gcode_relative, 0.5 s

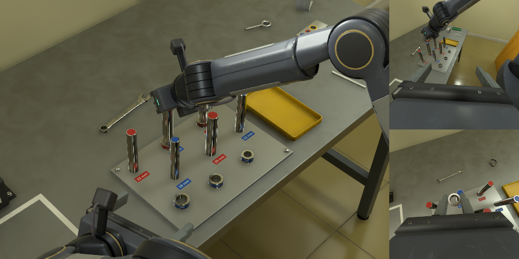R 709 -130 178, 67 -14 -73, -20 -98 0, 31. L 410 136 297, 30 -87 -40, -95 -32 1, 110. Camera -96 505 1100, 53 -47 -70, -65 -76 2

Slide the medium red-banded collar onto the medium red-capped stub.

T1 G91 G1 X15.2 Y73.1 Z-21.9 A0.4 B-0.1 C-2.9 S0.1
T2 G91 G1 X0.0 Y0.8 Z-0.1
